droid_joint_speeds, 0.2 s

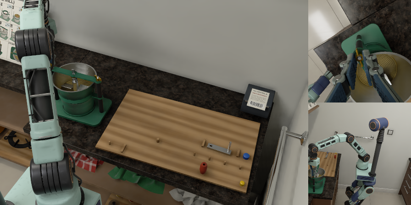R joints -34 37 2 67 -2 76 -39, 514 343 1047, 1 -1 -100, 97 -25 1, 15. Torso joints 338. Base. Camera -432 -477 2013, 66 25 -71, 38 -92 2

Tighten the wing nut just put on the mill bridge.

[-0.26, 0.01, -0.46, 0.00, 0.30, 0.01, 1.72, 1.00, 0.001, 0.000, 0.000, 0.00]
